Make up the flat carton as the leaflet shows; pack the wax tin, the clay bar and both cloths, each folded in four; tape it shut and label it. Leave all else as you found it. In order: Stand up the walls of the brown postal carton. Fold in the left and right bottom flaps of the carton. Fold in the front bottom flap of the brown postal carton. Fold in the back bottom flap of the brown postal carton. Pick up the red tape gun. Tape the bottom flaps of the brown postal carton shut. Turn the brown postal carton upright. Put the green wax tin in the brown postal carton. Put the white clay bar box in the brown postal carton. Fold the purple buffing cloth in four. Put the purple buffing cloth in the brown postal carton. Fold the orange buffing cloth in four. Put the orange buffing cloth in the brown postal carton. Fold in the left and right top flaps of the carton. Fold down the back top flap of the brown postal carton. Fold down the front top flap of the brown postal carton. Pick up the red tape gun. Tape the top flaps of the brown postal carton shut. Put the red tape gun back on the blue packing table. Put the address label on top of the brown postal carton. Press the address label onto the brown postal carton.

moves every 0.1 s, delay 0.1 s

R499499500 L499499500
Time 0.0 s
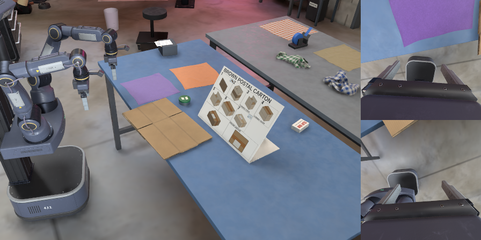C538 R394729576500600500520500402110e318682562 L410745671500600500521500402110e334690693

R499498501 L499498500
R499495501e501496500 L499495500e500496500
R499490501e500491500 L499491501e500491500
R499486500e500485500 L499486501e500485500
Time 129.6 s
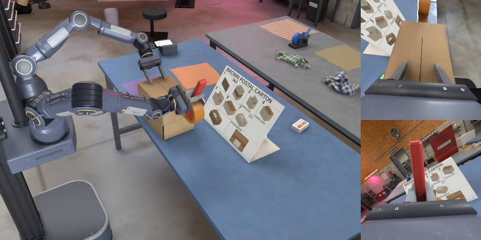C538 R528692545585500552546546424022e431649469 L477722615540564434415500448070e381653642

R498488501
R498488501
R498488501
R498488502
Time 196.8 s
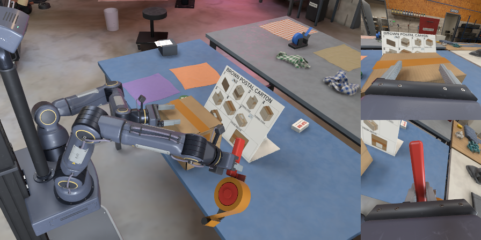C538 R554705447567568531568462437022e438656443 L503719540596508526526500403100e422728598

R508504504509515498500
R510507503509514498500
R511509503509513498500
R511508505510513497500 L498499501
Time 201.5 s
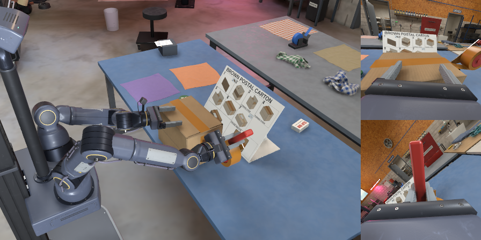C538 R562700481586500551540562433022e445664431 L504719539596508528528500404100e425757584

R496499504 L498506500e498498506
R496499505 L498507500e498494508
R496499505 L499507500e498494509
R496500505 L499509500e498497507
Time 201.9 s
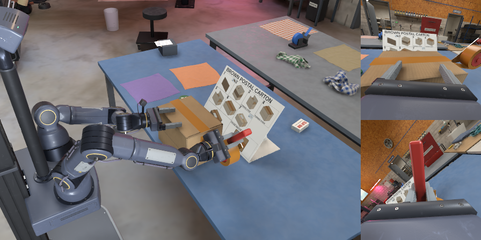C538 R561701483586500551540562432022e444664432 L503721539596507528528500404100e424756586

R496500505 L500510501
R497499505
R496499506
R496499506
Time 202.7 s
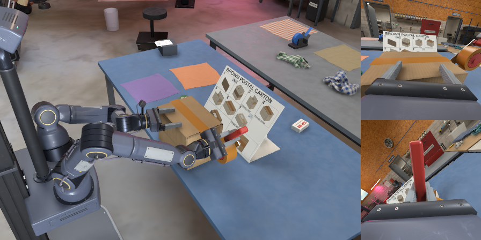C538 R559702487586500551541561432022e444663433 L503721539596505528528500404100e423755588

R496499505
hold
hold
hold
R497495504502500501500
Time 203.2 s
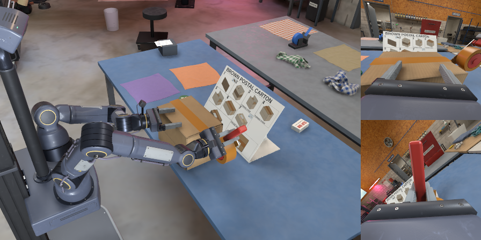C538 R558702487586500551541560431022e444662433 L503721539596505528528500404100e423755588

R497492504
R497489505501500500500
R497489505
R497489505502499500500
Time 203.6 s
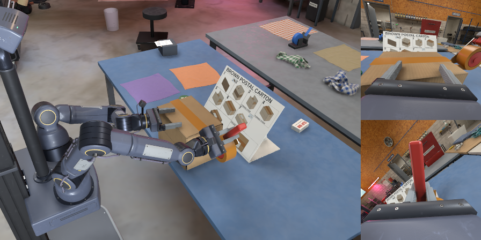C538 R558699488586500551541558430022e443662434 L503721539596505528528500404100e423755588

R497490505502499501500
R496490505501500501500
R496489505501500500500
R497489504
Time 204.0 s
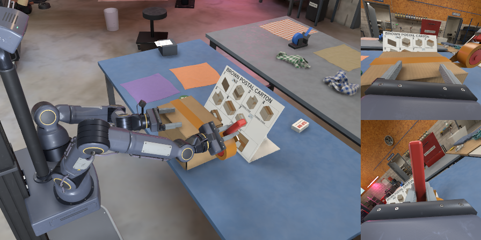C538 R557696489586500551542556429022e442660435 L503721539596505528528500404100e423755588

R497490504
R497490505502500501500
R497490505501500500500
R496490505
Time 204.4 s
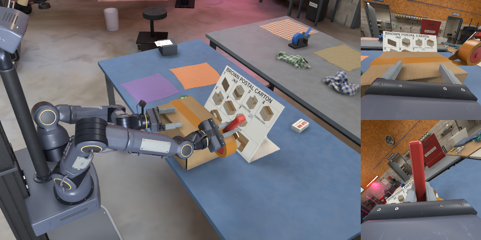C538 R557693490586500551543554428022e440659435 L503721539596505528528500404100e423755588

R496492505502500500500
R496492506501500500500
R497492506
R497492505501499501500
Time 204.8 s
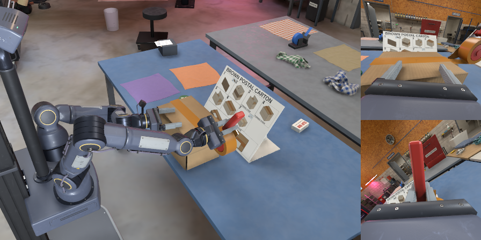C538 R556691491586500551544552426022e439658436 L503721539596505528528500404100e423755588

R496493505501499501500
R496493505501500500500
R496493506
R496492505501500500500
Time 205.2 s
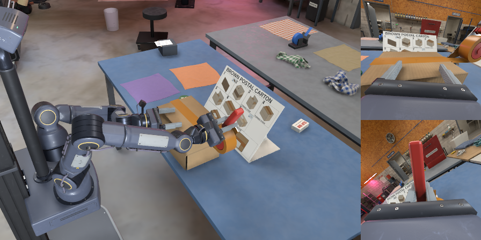C538 R556689492586500551545549425022e438658436 L503721539596505528528500404100e423755588

R496492505
R496492505501500500500
R497493506
R497492505501500500500
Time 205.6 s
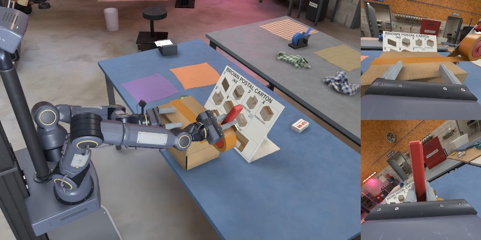C538 R555686493586500551545546424022e437657437 L503721539596505528528500404100e423755588

R497493505
R496493505502500500500
R496494505501499500500
R496494505
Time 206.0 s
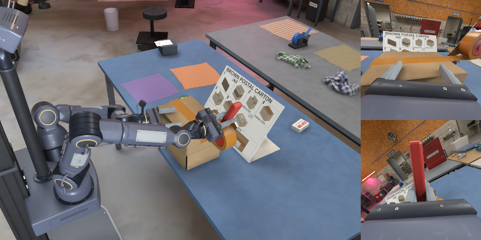C538 R554685494586500551546544423022e436656437 L503721539596505528528500404100e423755588

R497494505
R497494505501500501500
R496493506501500500500
R496494505
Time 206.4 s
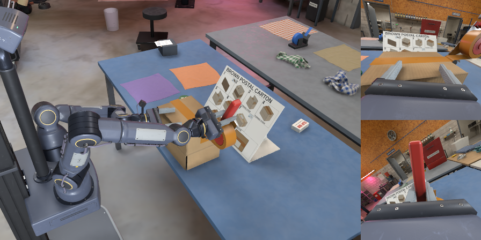C538 R554683494586500551546542422022e435656438 L503721539596505528528500404100e423755588

R496494505502500500500
R497494505
R497495505502500501500
R497495505502499501500
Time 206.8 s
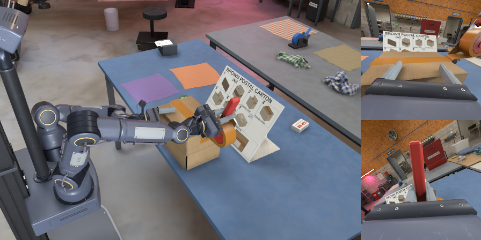C538 R553682495586500551547540421022e434656438 L503721539596505528528500404100e423755588

R496495505501499500500
R496495505
R496496506501500500500
R496496506
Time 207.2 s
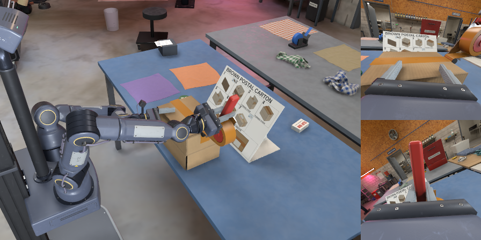C538 R553680496586500551548539421022e434655438 L503721539596505528528500404100e423755588

R496496506501500500500
R496497505500500501500
R497497505499500500500
R497497504
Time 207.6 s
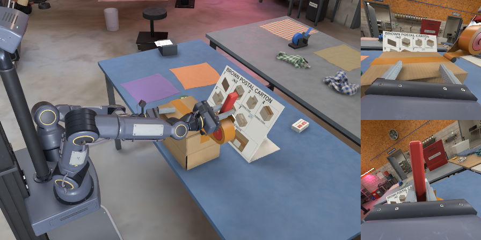C538 R552679498586500551547538421022e433655439 L503721539596505528528500404100e423755588

R497497504499500499500
R497497504
R497496504499500499500
R497496504
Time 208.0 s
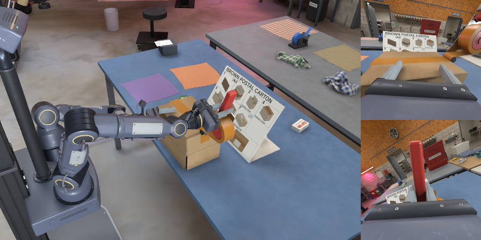C538 R551678499586500551548535420022e433654439 L503721539596505528528500404100e423755588

R496496504500500500500
R496497504499500500500
R496497504
R497498503500500500500
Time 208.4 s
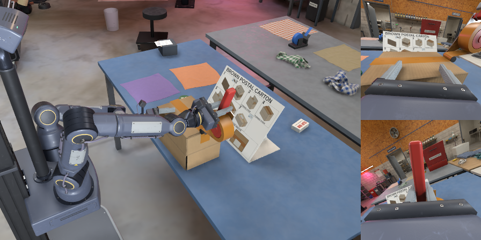C538 R551677500586500551548533419022e432654439 L503721539596505528528500404100e423755588

hold
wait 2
R499500502
Re500499504
Re499497508
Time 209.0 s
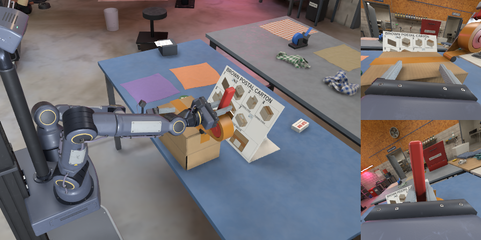C538 R550677500586500551548533419022e432654440 L503721539596505528528500404100e423755588

hold
Re498497509
hold
Re498497510
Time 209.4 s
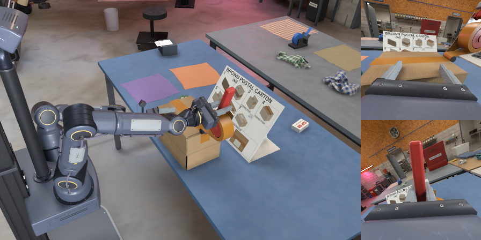C538 R550677500586500551548533419022e431653442 L503721539596505528528500404100e423755588

hold
Re498497510
hold
Re498497510
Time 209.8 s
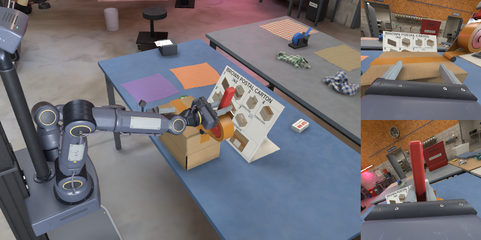C538 R551677500586500551548533419022e430652446 L503721539596505528528500404100e424755588

Re498496511
Re498496512
Re498497511
Re498498511
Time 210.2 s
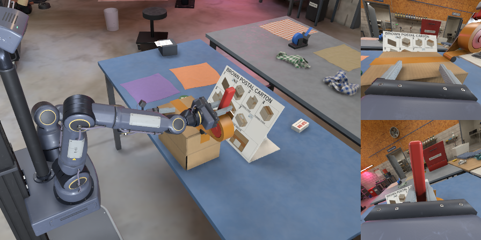C538 R550677500586500551548533419022e429650450 L503721539596505528528500404100e423755588

Re498498513
Re498498514
Re498497516
Re498497518
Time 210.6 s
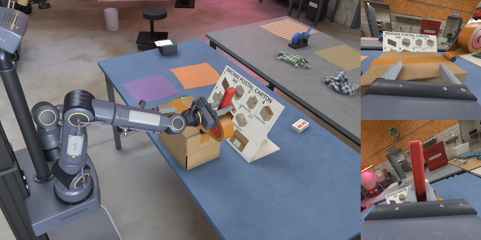C538 R550677500586500551548533419022e428649455 L503721539596505528528500404100e424755588

Re498498521
Re498499524
Re498499528
Re499500533
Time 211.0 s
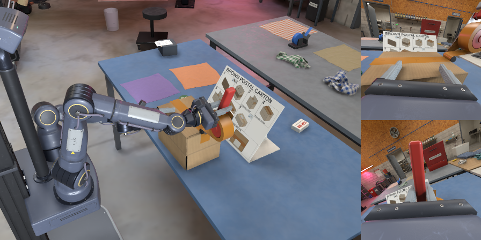C538 R550677500586500551548533419022e427648463 L503721539596505528528500404100e424755588

Re500502536
Re500504536
R498498504500500499500
R497498505499500499500
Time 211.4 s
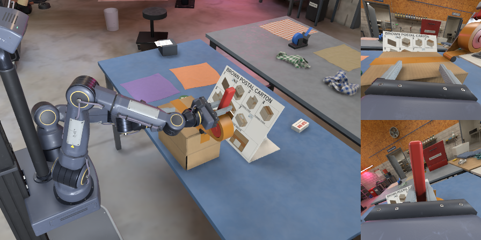C538 R550677500586500551548533419022e427649476 L503721539596505528528500404100e424755588

R497498505499500499500
R497499504499500499500
R497499504
R496499504498500499500
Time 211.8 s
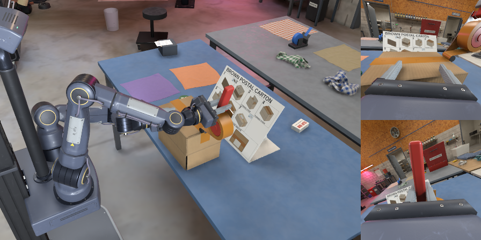C538 R550676502586500551549531419022e426649479 L503721539596505528528500404100e424755588

R496499504
R497499503498500499500
R498498503498500499500
R497498504497500499500
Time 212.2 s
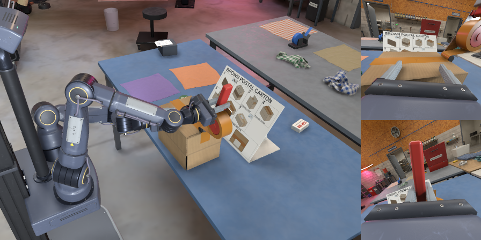C538 R549676503586499551549530418022e425649479 L503721539596505527527500404100e424755588

R496497506497500498500
R495497507497500498500
R495497507497500498500
R495497507497500498500
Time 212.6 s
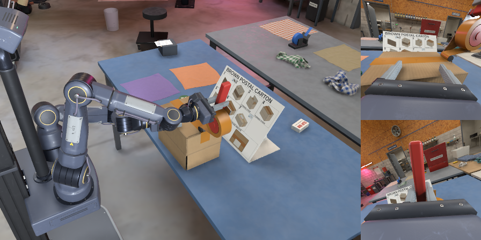C538 R547675505586500551549527417022e423649480 L503721539596505527527500404100e424755588

R495497507497500498500
R494497507497500498500
R494498507496500498500
R495498508496500497500
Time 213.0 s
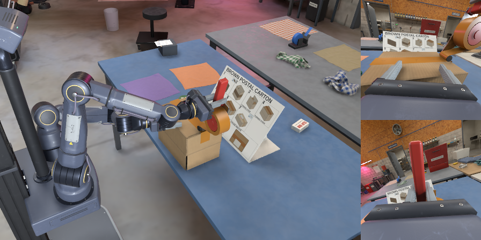C538 R546674508586500551550523416022e421648481 L503721539596505527527500404100e424755588

R495498508496500497500
R494498509496500497500
R490499514494500497500
R486500521492500496500
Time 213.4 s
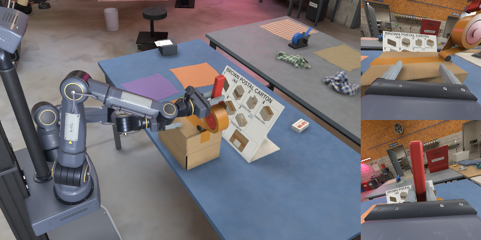C538 R544673511586499551550518416022e419648484 L503721539596505527527500404100e424755588

R484500525491500495500
R484501526490500495500
R485503525490500495500
R485504526490500495500
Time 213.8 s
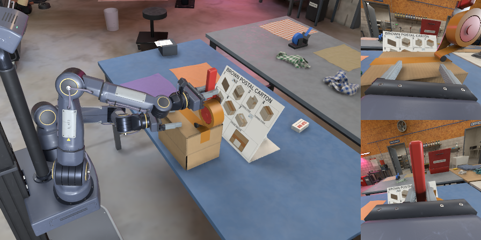C538 R538672520586499551551507414022e413649491 L503721539596505527527500404100e423755588

R485505525490500495500
R485506525490500495500
R485507525491500495500
R486507525492500496500
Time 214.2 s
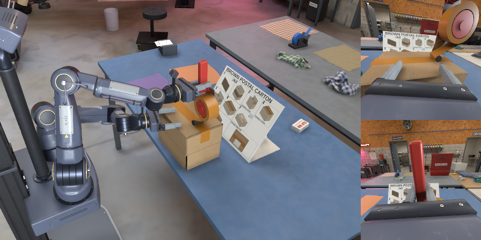C538 R532670531586499552551492415022e406652500 L503721539596505527527500404100e423755588

R486508526492500497500e484510519
R486507525492500497500e484510517
R485507525492500497500e484511517
R485506525493500497500e483512517
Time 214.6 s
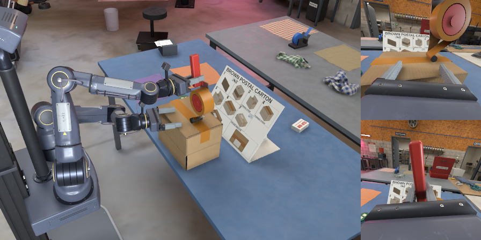C538 R526670541586499552550478416022e399656508 L503721539596505527527500404100e423755588

R485505525494501497500e484512516
R486504524494500497500e485512514
R486505523495500498500e486512513
R487505522496500498500e487512513
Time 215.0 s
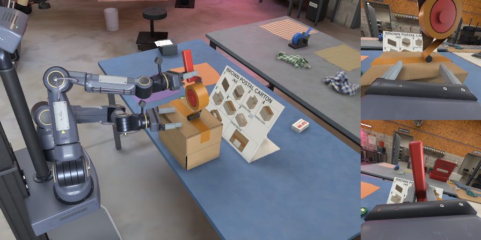C538 R520671551586499552548465420022e392661514 L503721539596505527528500404100e423755588

R486506523496500498500e487513513
R487506522496500498500e488513512
R486507523496500498500e488513511
R487507522497500498500e489512509
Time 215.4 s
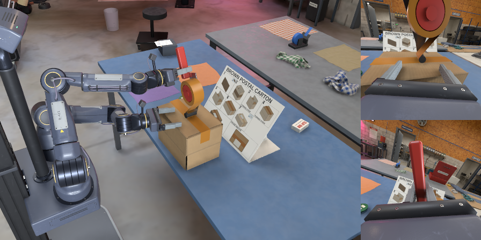C538 R514672560586500551546456423022e387667520 L503721539596505527528500404100e423755588

R487507522497500498500e489512509
R487507522497500499500e489511508
R486506523497500499500e489511507
R486506523497500499500e490511506
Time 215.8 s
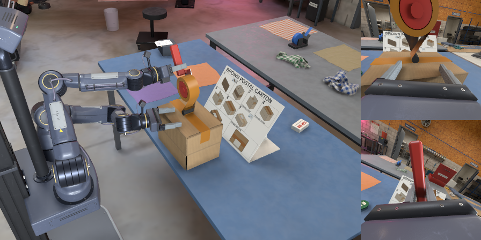C538 R509674569586499551543447427022e382671523 L503721539596505528528500404100e423755588

R486506523497500498500e491510506
R487506523498499498500e492509505
R487506522497499499500e493509505
R488505520497500499500e494508504
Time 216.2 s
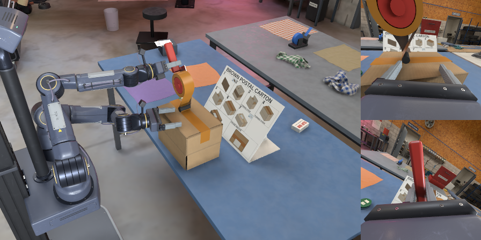C538 R503676578586499551541440431022e378675526 L503721539596505528528500404100e423755588

R492503513e496505502
Re499501501
hold
hold
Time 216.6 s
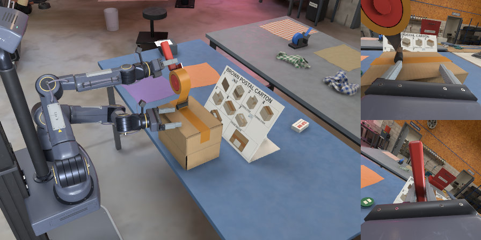C538 R500677584586500551539437433022e376678527 L503721540596505528528500404100e424755588

R496504506499500499500
R491507513497500498500
R489508518496499498500
R489507518497500498500
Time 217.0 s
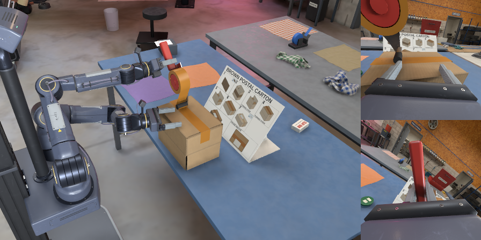C538 R499678587586499551538433436022e375680528 L503721540596505528528500404100e423755588

R489508518497500498500
R488508518497500498500
R489508517497500499500
R489508518497499499500
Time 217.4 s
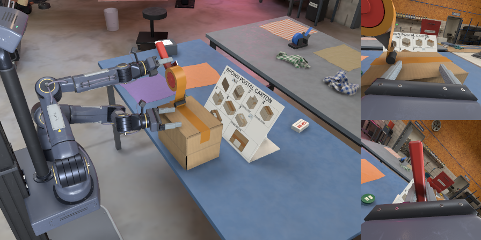C538 R494681594586499551534427441022e373683529 L503721540596505528528500404100e423755588

R489507518497499499500
R489508518497500498500
R489507518497500498500
R490507516497500498500
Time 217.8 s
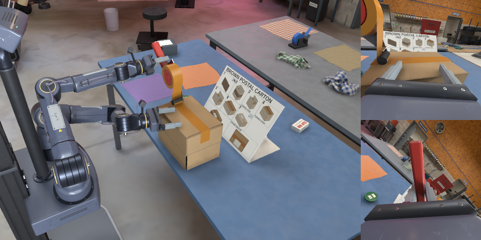C538 R490684602586500551531421447022e373684530 L503721540596505528528500404100e423755588

R493505512499500499500
R495503508499500500500
R496502505
R497502504501500501500
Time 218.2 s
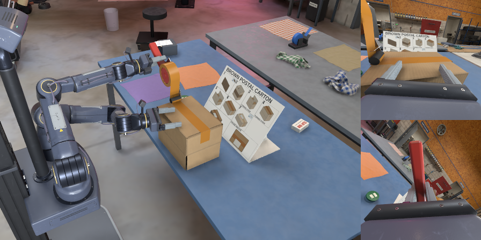C538 R486686607586500551528417452022e373684530 L503721540596505528528500404100e423755588

R497502505501499500500e499506503
R497502505501499500500e499506503
R497502504501500501500e499504502
R498502502501500501500e499503502
